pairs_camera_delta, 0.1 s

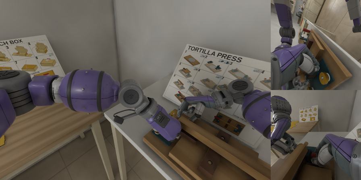R 187 120 489, -51 86 9, -69 -47 56, 6, tips 15 30 124, 16 59 125, 7 44 63, -10 42 56. L 120 160 436, 36 49 79, -69 -43 58, 0, tips 15 -38 123, 19 -50 125, 7 -44 68, -10 -41 61. Base. Camera 445, 0 -81 -59

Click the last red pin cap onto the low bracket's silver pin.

R: position x=-2 y=+2 z=-2 rotation rx=+0.5 ry=-0.4 rz=-0.3 grip=-6 thumb thumb_x=+2 thumb_y=+15 thumb_z=-5 index index_x=+3 index_y=-14 index_z=-5 middle middle_x=+0 middle_y=+0 middle_z=+1 ring ring_x=+0 ring_y=+0 ring_z=+1 | L: position x=+0 y=+0 z=+0 rotation rx=+0.0 ry=+0.0 rz=-0.1 grip=+1 thumb thumb_x=+0 thumb_y=-3 thumb_z=-1 index index_x=-1 index_y=-1 index_z=+0 middle middle_x=+0 middle_y=+0 middle_z=+1 ring ring_x=+0 ring_y=+0 ring_z=+0 | base forward=+0 left=+0 turn_left=+0.0
